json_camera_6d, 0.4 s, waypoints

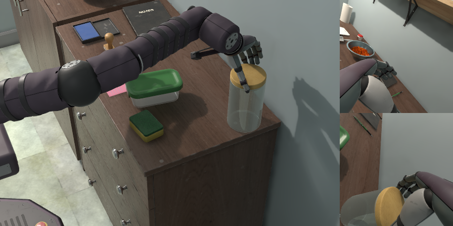R 214 -105 1549, 41 70 58, 16 -68 72, 93, tips 13 -12 141, 21 96 141, 4 96 141, -13 93 136, -27 95 121. L -312 -379 1638, 91 39 12, -15 60 -79, 114, tips 15 24 137, 21 -109 141, 4 -109 141, -13 -110 136, -28 -111 118. Camera 1147, -1 -74 -67
{"right": {"position": [0.214, -0.105, 1.549], "rotation": [-0.901, 0.200, 0.386, 0.155, -0.682, 0.715], "gripper": 0.093, "thumb": [0.013, -0.012, 0.141], "index": [0.021, 0.096, 0.141], "middle": [0.004, 0.096, 0.141], "ring": [-0.013, 0.093, 0.136], "little": [-0.027, 0.095, 0.121]}, "left": {"position": [-0.312, -0.379, 1.638], "rotation": [0.382, -0.699, -0.604, -0.152, 0.597, -0.787], "gripper": 0.114, "thumb": [0.015, 0.024, 0.137], "index": [0.021, -0.109, 0.141], "middle": [0.004, -0.109, 0.141], "ring": [-0.013, -0.110, 0.136], "little": [-0.028, -0.111, 0.118]}}

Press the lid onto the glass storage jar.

{"right": {"position": [0.213, -0.095, 1.557], "rotation": [-0.903, 0.198, 0.382, 0.154, -0.680, 0.717], "gripper": 0.078, "thumb": [0.017, 0.015, 0.145], "index": [0.020, 0.079, 0.141], "middle": [0.004, 0.081, 0.140], "ring": [-0.013, 0.093, 0.136], "little": [-0.027, 0.096, 0.121]}, "left": {"position": [-0.312, -0.379, 1.638], "rotation": [0.381, -0.699, -0.605, -0.152, 0.598, -0.787], "gripper": 0.114, "thumb": [0.015, 0.024, 0.137], "index": [0.021, -0.109, 0.141], "middle": [0.004, -0.109, 0.141], "ring": [-0.013, -0.110, 0.136], "little": [-0.028, -0.111, 0.118]}}
